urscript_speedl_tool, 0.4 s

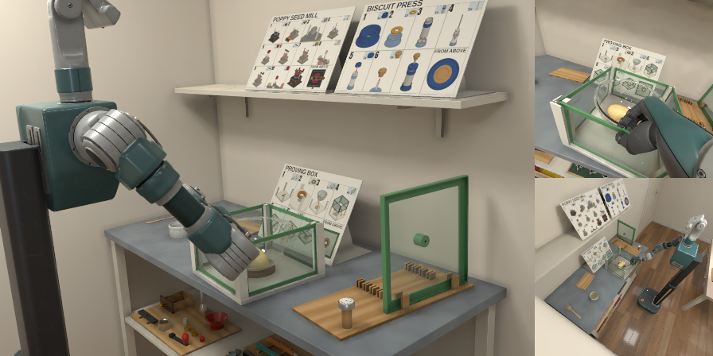R -187 536 1573, -13 89 43, 80 -16 58, 0, tips 15 38 124, 21 54 126, 4 53 124, -12 52 121, -28 53 109. Base. Camera 710, -1 23 97, 100 5 0

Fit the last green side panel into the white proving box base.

speedl(in_tool([-0.001, 0.000, 0.002, 0.00, 0.00, 0.00]), a=5)
rq_move(245)
set_thumb([-0.001, -0.023, 0.007])
set_index([0.002, 0.017, 0.004])
set_middle([0.000, 0.009, 0.002])
set_ring([0.000, 0.006, 0.001])
set_little([-0.001, 0.003, -0.001])
set_base([0.000, 0.000, 0.000])
